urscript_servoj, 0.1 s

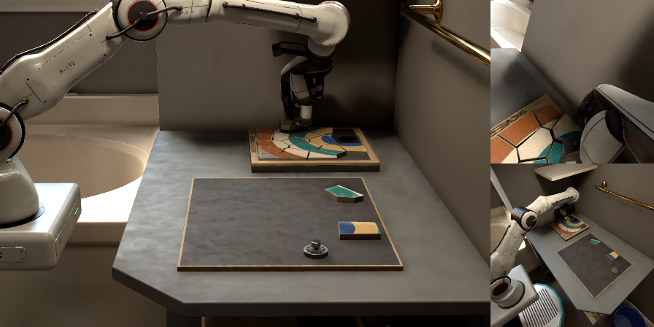R joints -18 49 52 10 95 -123, 673 346 45, 0 1 -100, -26 97 1, 22, tips 24 38 155, 24 97 157, 9 64 89, -14 60 80, -31 60 72. Torso joints 381. Base. Camera 520 -1418 535, 2 95 -32, 100 -2 0
servoj([-0.3179, 0.8479, 0.9135, 0.1675, 1.6540, -2.1438])
rq_move(215)
set_thumb([0.024, 0.038, 0.155])
set_index([0.024, 0.097, 0.157])
set_middle([0.009, 0.064, 0.089])
set_ring([-0.014, 0.060, 0.080])
set_little([-0.031, 0.060, 0.072])
set_torso([0.381])
set_base([0.000, 0.000, 0.0000])

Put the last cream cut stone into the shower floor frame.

servoj([-0.3157, 0.8491, 0.9146, 0.1746, 1.6549, -2.1492])
rq_move(243)
set_thumb([0.025, 0.051, 0.150])
set_index([0.026, 0.083, 0.151])
set_ring([-0.014, 0.059, 0.080])
set_base([0.000, 0.000, -0.0001])
